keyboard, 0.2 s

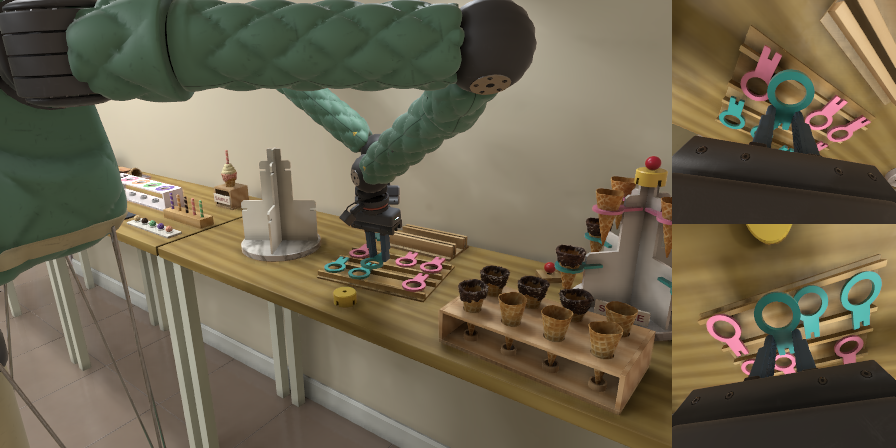R 82 481 1130, 8 99 12, -81 0 58, 24. L 85 472 1256, -5 97 -23, 98 0 -19, 24. Base. Camera 555, -1 33 94, 100 4 0

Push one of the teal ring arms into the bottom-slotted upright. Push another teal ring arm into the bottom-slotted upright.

R> a51 r12 w1 q4 x24 L> a19 r25 w43 x23
